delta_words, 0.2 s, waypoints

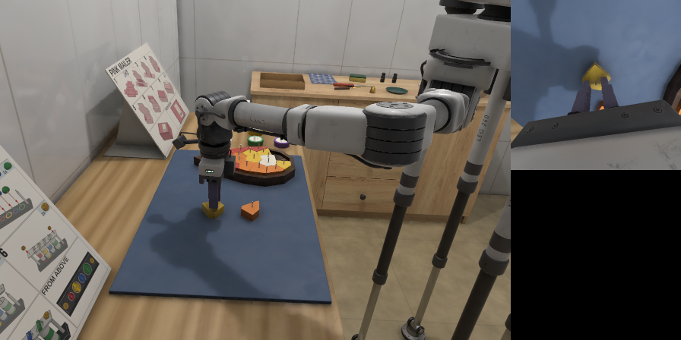R -71 487 753, 0 100 1, 9 -1 100, 20. Base. Camera 531, 2 47 88, 100 -5 0

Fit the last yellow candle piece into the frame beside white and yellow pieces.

R up 1 close 20 B500500500
